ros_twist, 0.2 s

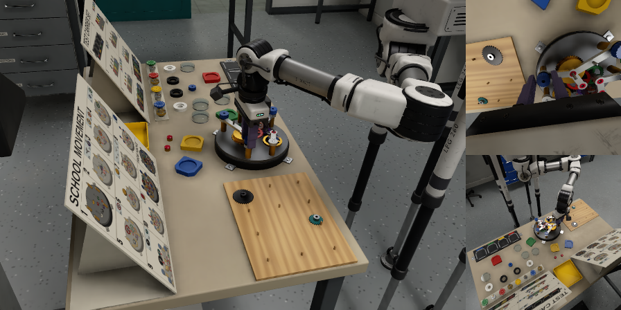R 649 49 87, 0 -1 -100, 9 -100 1, 31. Base. Camera 920 881 702, -21 -77 -61, -97 24 4

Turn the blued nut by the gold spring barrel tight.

twist: {linear: {x: -0.001, y: 0.005, z: 0.001}, angular: {x: 0.05, y: 0.00, z: 2.12}}
gripper: {position: 0.031}
cmd_vel: {linear: {x: 0.000, y: 0.000}, angular: {z: 0.00}}
